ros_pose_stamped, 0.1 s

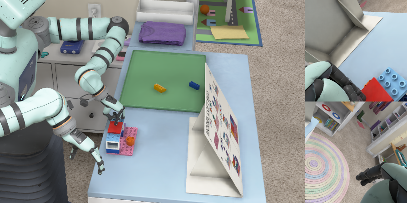R 413 -391 272, 0 0 -100, 93 -38 0, 81, tips 13 -10 103, 18 89 104, 3 90 105. L 422 12 98, 0 0 -100, -100 0 0, 0, tips 18 -37 68, 14 -41 105, 5 -37 63. Base. Camera 680 -1354 1204, -7 81 -59, 99 11 3
right_pose: {position: {x: 0.4132, y: -0.3908, z: 0.2716}, orientation: {x: -0.830, y: -0.558, z: 0.000, w: 0.001}}
right_gripper: {position: 0.0806}
right_thumb: {thumb_x: 0.0127, thumb_y: -0.0104, thumb_z: 0.1033}
right_index: {index_x: 0.0178, index_y: 0.0890, index_z: 0.1043}
right_middle: {middle_x: 0.0034, middle_y: 0.0896, middle_z: 0.1053}
left_pose: {position: {x: 0.4216, y: 0.0117, z: 0.0979}, orientation: {x: 0.707, y: -0.708, z: 0.001, w: 0.003}}
left_gripper: {position: 0.0000}
left_thumb: {thumb_x: 0.0181, thumb_y: -0.0373, thumb_z: 0.0681}
left_index: {index_x: 0.0144, index_y: -0.0406, index_z: 0.1047}
left_middle: {middle_x: 0.0049, middle_y: -0.0365, middle_z: 0.0629}
base: {forward: 0.0000, left: 0.0000, turn_left: 0.000}

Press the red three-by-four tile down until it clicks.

right_thumb: {thumb_x: 0.0126, thumb_y: -0.0103, thumb_z: 0.1033}
left_pose: {position: {x: 0.4218, y: 0.0122, z: 0.0905}, orientation: {x: 0.707, y: -0.708, z: 0.001, w: 0.002}}
left_gripper: {position: 0.0004}
left_thumb: {thumb_x: 0.0175, thumb_y: -0.0373, thumb_z: 0.0674}
left_index: {index_x: 0.0142, index_y: -0.0414, index_z: 0.1047}
left_middle: {middle_x: 0.0049, middle_y: -0.0365, middle_z: 0.0627}
